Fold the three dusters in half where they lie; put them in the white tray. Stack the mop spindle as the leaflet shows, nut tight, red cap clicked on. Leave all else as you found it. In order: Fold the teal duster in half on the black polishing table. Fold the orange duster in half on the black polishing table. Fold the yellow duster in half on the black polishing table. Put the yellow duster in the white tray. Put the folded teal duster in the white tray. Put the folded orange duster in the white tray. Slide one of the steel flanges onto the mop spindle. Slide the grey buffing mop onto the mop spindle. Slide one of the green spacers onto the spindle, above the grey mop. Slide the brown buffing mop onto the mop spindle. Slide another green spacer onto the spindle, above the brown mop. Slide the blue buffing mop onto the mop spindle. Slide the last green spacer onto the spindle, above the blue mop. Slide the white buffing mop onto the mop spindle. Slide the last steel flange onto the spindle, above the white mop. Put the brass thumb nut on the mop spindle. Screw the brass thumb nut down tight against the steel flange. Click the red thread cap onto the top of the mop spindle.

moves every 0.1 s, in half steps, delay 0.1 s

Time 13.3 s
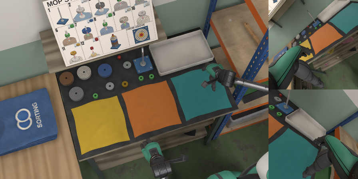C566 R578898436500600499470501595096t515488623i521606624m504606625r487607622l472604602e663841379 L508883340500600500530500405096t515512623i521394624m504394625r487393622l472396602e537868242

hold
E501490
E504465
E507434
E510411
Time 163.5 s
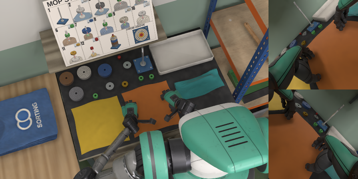C566 R527925414494599508447490584060t515509624i521584625m504584625r488584621l472587609e617880348 L484925402500600510507510401060t515491624i521416625m504416625r487415622l472413610e441851305

L500504500
hold
Rt500501500
R499504504 L498504501
R498502508 L497504505t501499501
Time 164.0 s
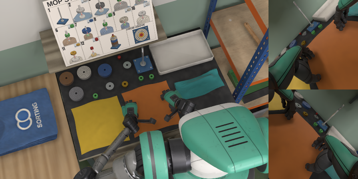C566 R527925414494599508447490584060t515509624i521584625m504584625r488584621l472587609e617880348 L484925402500600510507510401061t514492624i521416625m504416625r487415622l472413610e441851305

R496502514 L495502511502498501500
R495502517 L494504515t501497500
R495502517 L493504519t501495500
R495502517502502501500 L493502519t500491500
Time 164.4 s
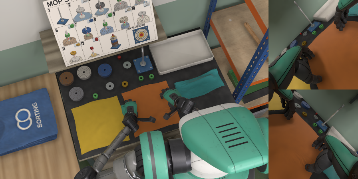C566 R526925417494599508447490584062t515507624i521584625m504584625r488584621l472587609e615879349 L483925404499600510507510401065t516496624i521416625m504416625r487415622l472413610e441853306

R495502517t500504499 L493502519t500491500
R496502515 L494502515t500491500
R495502511t500506500 L495502511t499492500
hold
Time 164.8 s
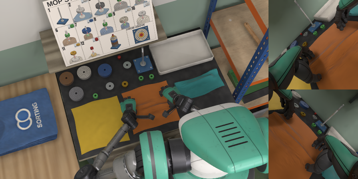C566 R525925420494599509448489585060t515509624i521584625m504584625r488584621l472587609e614879351 L482925407499600510507510401059t516490624i521416625m504416625r487415622l472413610e441853308

R499502502
L499500502
hold
Lt499498500
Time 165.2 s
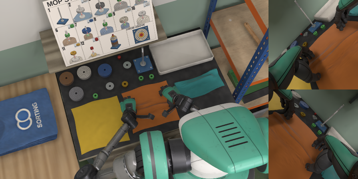C566 R525925420494599509448489585059t515509624i521584625m504584625r488584621l472587609e614879351 L482925408499599510507510401056t515487625i521416625m504416625r487415622l472413610e442853308

hold
R499502502 L499502502t500501500
R498502508 L498502508
R496502515 L494502515t500501500
R495502519 L493502519t500501500
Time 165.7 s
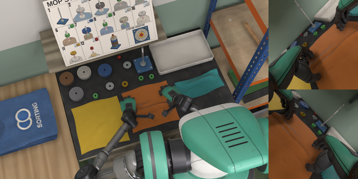C566 R525925421494599509448490585060t515509624i521584625m504584625r488584621l472587609e613879352 L481925409499599510507510401059t515490625i521416625m504416625r487415622l472413610e442854309

R494502521 L493502519501502502500
R495502519t499504500 L493502519
R495502519t499504501 L493502517t499497500
R496502514 L497502512
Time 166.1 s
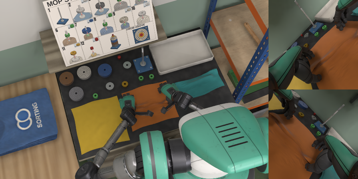C566 R524925425494599509448490585060t516508624i521584625m504584625r488584621l472587609e611878354 L480925412498599511507511401062t516493624i521416625m504416625r487415622l472413610e442855311

Lt499495500
Rt499505500 L499502502t499495500
hold
Rt499506499
R499502502501498498500t499504499i500495500m500496500r500495500l500495500 Lt500494500i500505500m500504500r500504500l501504500
R499502502499498498500t500504499m500495500l500494500 L499502502496500499500m500505500r500505500
